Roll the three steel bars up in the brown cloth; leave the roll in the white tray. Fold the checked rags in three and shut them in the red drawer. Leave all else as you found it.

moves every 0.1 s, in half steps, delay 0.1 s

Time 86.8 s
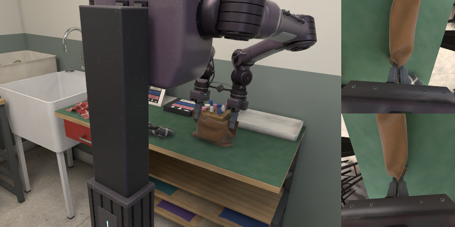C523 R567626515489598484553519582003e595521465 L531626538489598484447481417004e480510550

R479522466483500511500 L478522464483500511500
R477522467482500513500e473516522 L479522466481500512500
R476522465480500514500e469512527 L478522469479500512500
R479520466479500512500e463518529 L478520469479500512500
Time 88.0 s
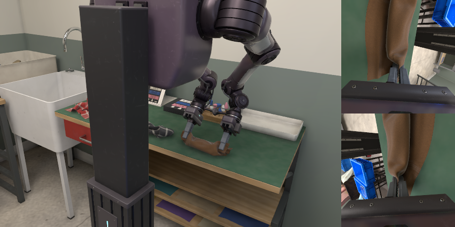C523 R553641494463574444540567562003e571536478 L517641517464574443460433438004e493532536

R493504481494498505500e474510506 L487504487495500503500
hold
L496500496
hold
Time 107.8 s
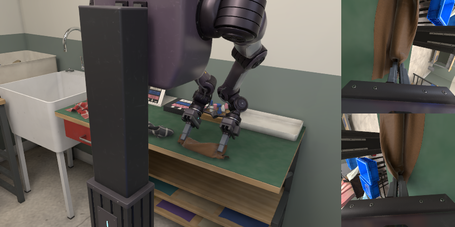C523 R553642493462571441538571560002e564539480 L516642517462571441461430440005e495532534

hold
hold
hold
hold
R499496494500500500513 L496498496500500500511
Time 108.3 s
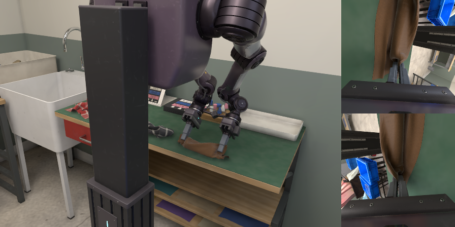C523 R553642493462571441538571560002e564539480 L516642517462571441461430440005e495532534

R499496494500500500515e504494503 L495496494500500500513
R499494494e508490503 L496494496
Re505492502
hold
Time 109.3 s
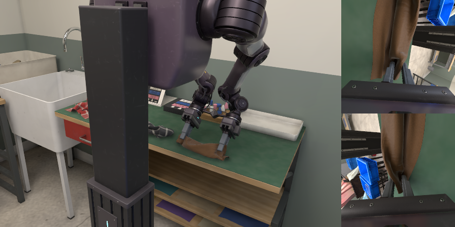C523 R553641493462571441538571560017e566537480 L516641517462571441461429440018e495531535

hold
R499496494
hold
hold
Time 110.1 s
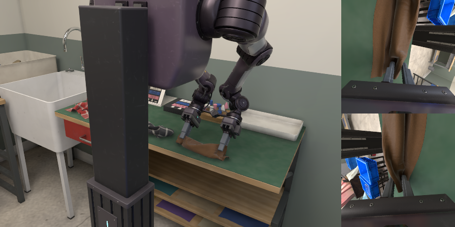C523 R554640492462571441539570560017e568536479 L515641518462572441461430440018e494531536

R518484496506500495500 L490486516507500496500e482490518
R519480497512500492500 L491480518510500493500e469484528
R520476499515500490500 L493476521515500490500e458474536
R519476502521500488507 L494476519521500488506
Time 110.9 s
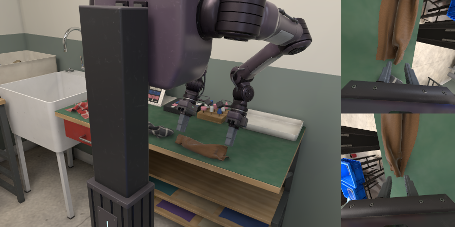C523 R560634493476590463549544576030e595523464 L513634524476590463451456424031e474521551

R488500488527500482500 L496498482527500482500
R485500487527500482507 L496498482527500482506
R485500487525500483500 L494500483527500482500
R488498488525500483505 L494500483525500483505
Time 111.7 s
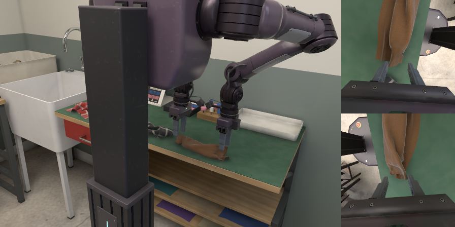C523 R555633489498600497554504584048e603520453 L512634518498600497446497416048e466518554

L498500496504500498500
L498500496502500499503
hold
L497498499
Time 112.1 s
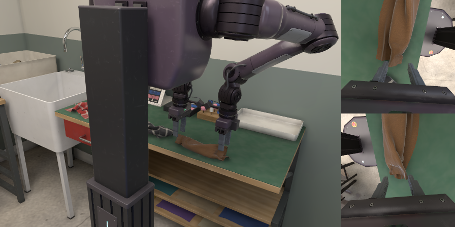C523 R555633489500600500554500584048e603520453 L512634517500600500446500416048e466518554

hold
L499498498500500500503
hold
hold
hold
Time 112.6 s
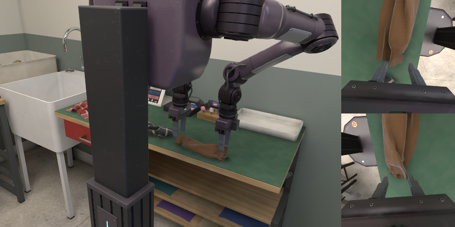C523 R555633489500600500554500584048e603520453 L512634517500600500446500416051e466518554

hold
hold
R498500501 L497500499
R498502501
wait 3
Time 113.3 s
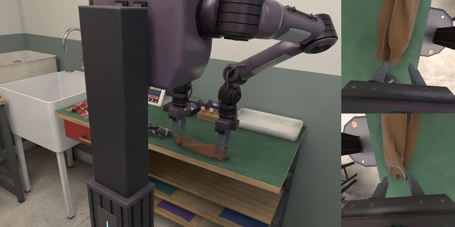C523 R555634489500600500554500584048e603520453 L511634517500600500446500416051e466518554

R496498504 L498498501500500500497
R492498511498502501490 L496500506500500500492
R484500521497504504500 L493500512
R477500531497506504479 L490500516500500500486e478508504
R473500536495508503500 L487502520e474504506
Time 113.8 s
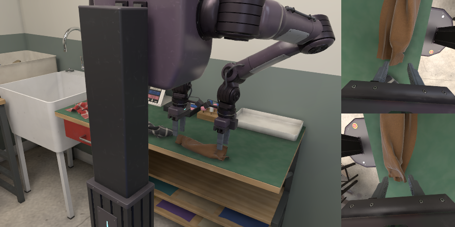C523 R553634492499600499555502583048e602521455 L511634519500600500446500416043e465518554

R468498540493508504471 L486502522500500500493e480496505
R468498545494508505500 L487500524e478500504
R469500542496508504491 L487502524500500500494e471504505
R471500541496508504500 L486502522
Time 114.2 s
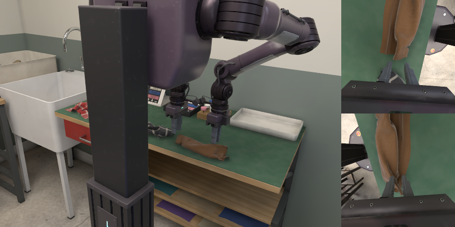C523 R546634502495600494561508579011e594524465 L508634525500600500446500416025e458518555

R473502540496506504492 L488500521502500499497
R477508531496506504500 L493500517
R482516522496504502500 L495500512500500500500e487508500
R491524513498502501500 L496500506e487510500
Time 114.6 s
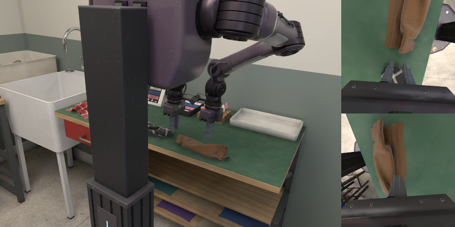C523 R541635510492599490564513576000e589526470 L506635529500600501446501416021e455518556

R496528506
R497526499 L499498498
R501524497
R501522497
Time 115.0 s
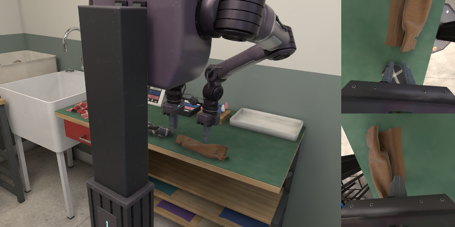C523 R540641512491599489565514575000e584531472 L505635530500600500446500416021e453519556

R501518497
R499514498
R501510497
R501506497
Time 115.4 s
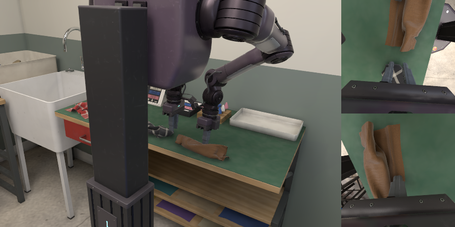C523 R540645512491599490565514575000e583533472 L505635530500600500446500416021e453519556

hold
hold
hold
hold
R500506496
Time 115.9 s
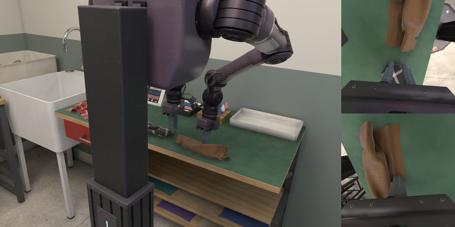C523 R540646512491599490565513575000e583533472 L505635530500600500446500416021e453519556

L502498499
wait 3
R500506496500500500510
R500506496500500500507
hold
hold
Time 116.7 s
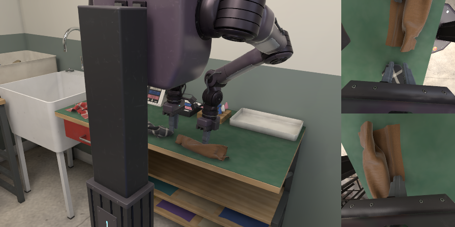C523 R539645512491599490564514575002e583533472 L505635530500600500446500416021e453519556

hold
hold
R502506499500500500506
hold
R501506497500502500509
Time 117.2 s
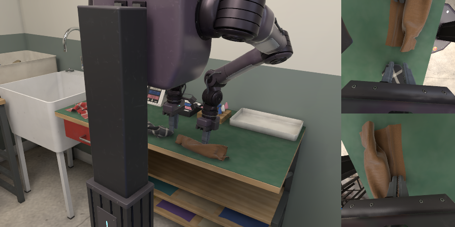C523 R539645512491599489564514575003e583533472 L505635530500600500446500416021e453519556

R500506496
R504506498502500499505
R501506497
R502506499500500500506
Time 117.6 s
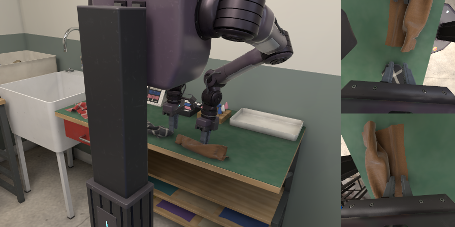C523 R538645511491599489564514575014e583533472 L505635530500600500446500416021e453519556

R501506497
R502506499502502499505
R501506497
R501506497500500500506
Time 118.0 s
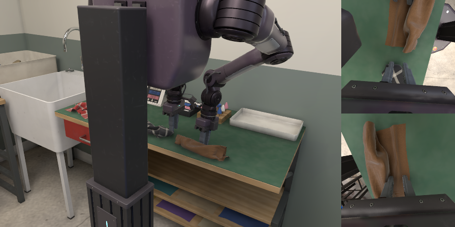C523 R538645510491599489565514575022e583533472 L505635530500600500446500416021e453519556

R500506496500500500500e497498504
R500506496502500499504
R500506496500500500500
R500506496
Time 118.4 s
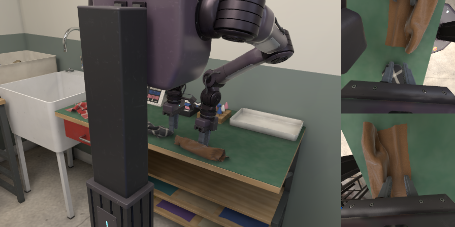C523 R537645510491599490565513575030e583532472 L505635530500600500446500416021e453519556

R499506494
hold
R499506494
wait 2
R499504494 L504500498
R499500494498500501497 L508500498
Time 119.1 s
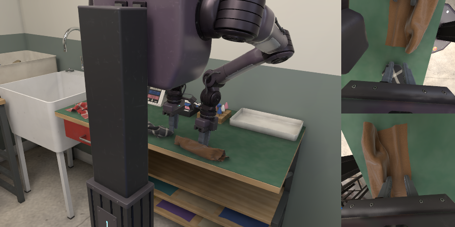C523 R537645509491599490565513575030e583532472 L506635530500600500446500416021e453519556

R502496495 L512500496
R504492494500500500494 L518502496
R509488491504502498500 L527504491500502500500
R517488489506504495500 L534504488500504500500
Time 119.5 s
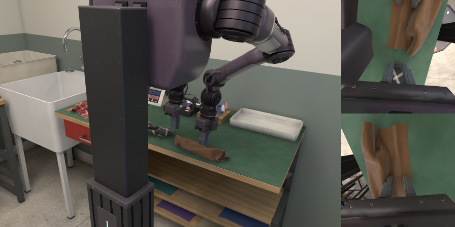C523 R538644509491599490565514575025e584532471 L508635530500600500446500416021e455520555

R528492484508506494500 L539508485500506500500
R532496480510508493496 L542510486500506500500
R531500478509508491500 L540512487500506500500
R528502480507508492500 L534516488502506499500
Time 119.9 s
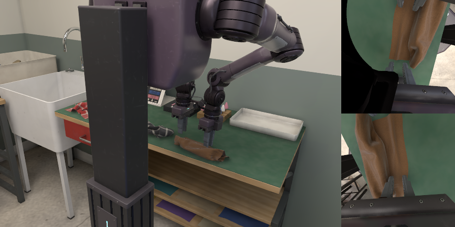C523 R543643506495600496569506573021e590530467 L517637528500600500443500418021e463523554

R519504484504506496500 L522520491e536510487
R509506491503502496500 L513522494500502500500e528510489
R504510496 L505524497e513516491
R499510498 L499522498
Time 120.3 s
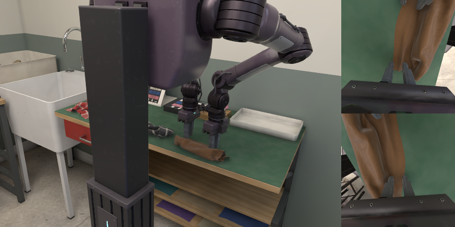C523 R548644503500600500572500570021e593530464 L522642526500600500440500420021e470525551

R497508499 L497518499
R499506498 L499512498
R501506497 L499506498
R501504497500500500497 L499504498500500500497
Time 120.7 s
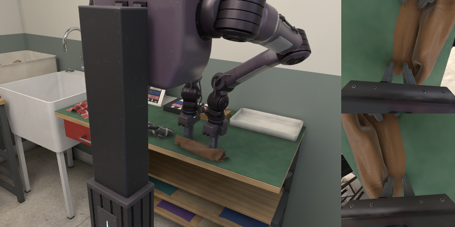C523 R548646503500600500571500570021e592531464 L523646526500600500440500420021e471528550

R499504498500500500496
R499504498500500500490
R501504497502500499505 L499504498500500500496
R502504499502502499509
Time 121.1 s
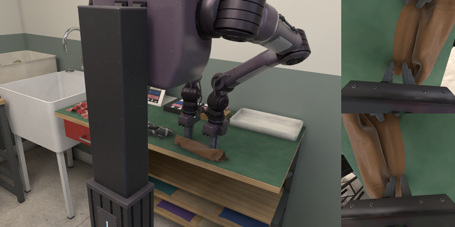C523 R547646503500600500571501570011e592531464 L523646526500600500440500420019e471528550

hold
hold
hold
R501504497 L498504496500500500503
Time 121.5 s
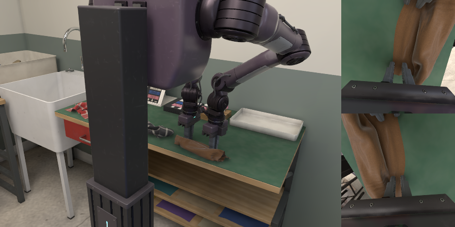C523 R548646503500600500572500569019e592531464 L523646526500600500440500420018e471528550

hold
hold
R500504496500500500497 L498504496500500500497
hold
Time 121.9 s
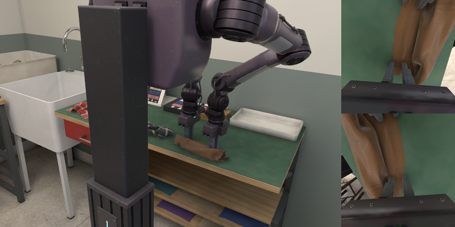C523 R548646503500600500572500569017e592531464 L523646526500600501440500420019e471528550

R501504497
hold
hold
hold
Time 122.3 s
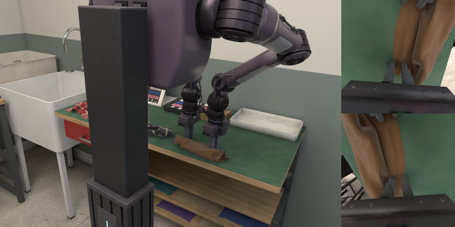C523 R548646503499600500572501569017e592531464 L523646526500600501440501420016e471528550

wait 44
R501504497500500500496 L498504496500500500497
R500504496
R500504496502500499493 L496504497500500500494
R498504496 L496504496
hold
R501504497
R501504497499500498497 L496504497498500501497
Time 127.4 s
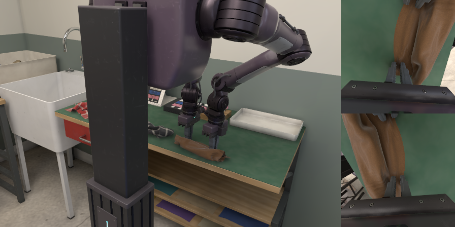C523 R547646503500600500572500569011e592532463 L522646526500600501440501420010e471528550

L496504496
R498504496 L496504496500500500505
hold
R501504497500500500503
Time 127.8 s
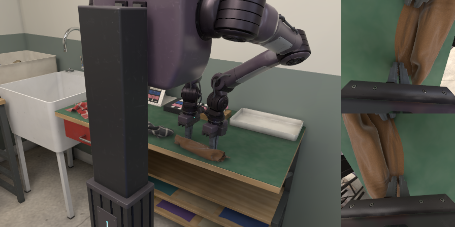C523 R547646503500600500572500569006e592532464 L522646526500600501440501420004e471528550

R501504497500500500497 L496504496498500501495
R498504496
L495504494
R497504495500500500505 L495504494500500500505
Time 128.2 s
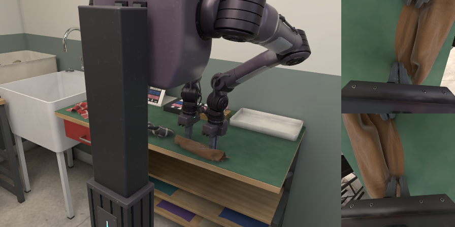C523 R547646503500600500572500569003e592532464 L522646526500600500440500420002e471528550

Re497498504
hold
hold
hold
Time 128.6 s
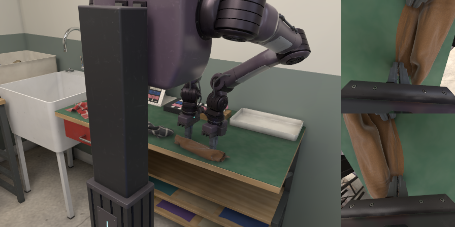C523 R547646502500600500572500569002e592531464 L522646526501600501440501420004e471528550

R501504497500500500495 L496504496499500503495
R500504496 L495504494
hold
hold
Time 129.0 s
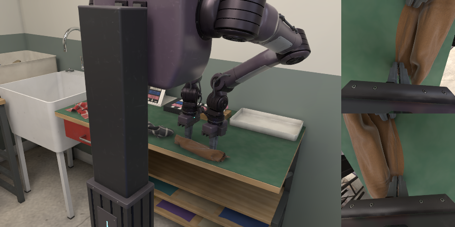C523 R547646502500600500572500569002e592531464 L522646525500600501440501420002e471528550

hold
hold
hold
R498504496
L495504494
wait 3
R498502496
L496502496
R502498499 L496500497
R503496501500498500500 L499496503
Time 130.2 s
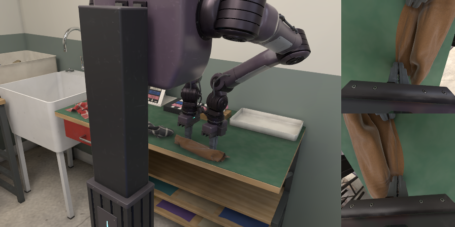C523 R547646502500600500572500569002e592531464 L522646525500600501440501420002e471528550

R506494508500496500500 L504494509
R512494516502494499500 L509494513500498500500
R519496524502494499500 L513496518
R520498528500492500500 L517498525502496499500
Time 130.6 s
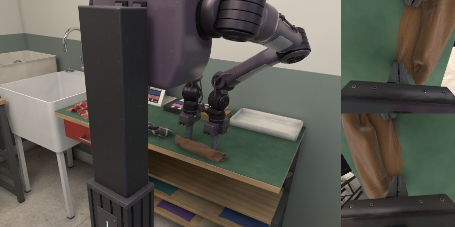C523 R549645505500600500569500572002e592530464 L523645528500600500441500419002e471528550

R522498531500490500500 L518498527
R523498533502490499500 L518498527500496500500
R523498533502490499500 L518498527
R525498532502490499500e488490517 L518500527502498499500
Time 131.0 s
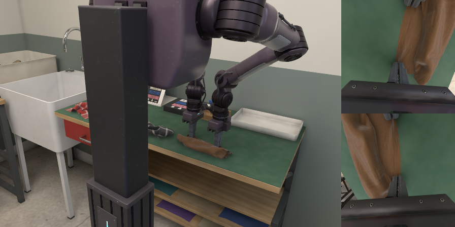C523 R554645512500600500564500577002e591529466 L528645534500600500443500418002e473527550

R524498531502490499500 L518498527502496499500
R524498531500490500500 L518498527
R523498529500490500500 L517498525500498500500e519494493
R520496528501492497500 L515496522500498500500
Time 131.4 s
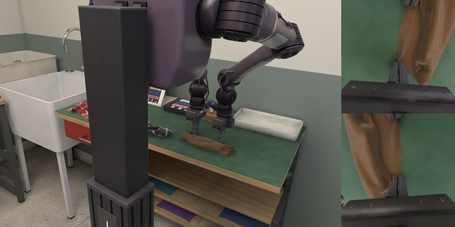C523 R559645519499600500558501581002e589527469 L532645540500600500445500417002e475528549

R517490521501494497500 L512490516502496499500
R512486514502494499500 L507486510
R504482503504496498500 L502480504504500498500
R499478494506500495500 L497478495505500497500
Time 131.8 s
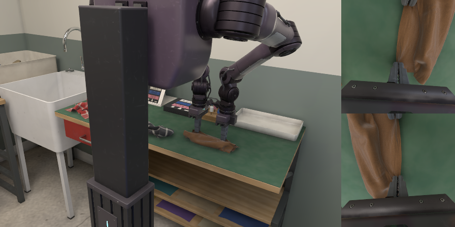C523 R562643524500600501554500584002e587526471 L534643543500600501446501416002e477526548

R495478489508500494500 L493480490508500494500
R494480487512500492500 L491482487512500492500
R490482485513500491500 L490484485513500491500
R489484483515500490500 L490484485515500490500
